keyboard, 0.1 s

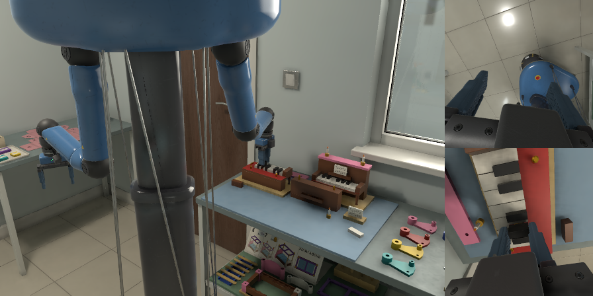R 187 713 1646, 0 100 0, -63 0 -77, 31. L -652 664 1343, 0 100 0, 92 0 39, 94. Base. Camera 1563, 0 37 93, 100 1 0

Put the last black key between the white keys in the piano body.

R> x7
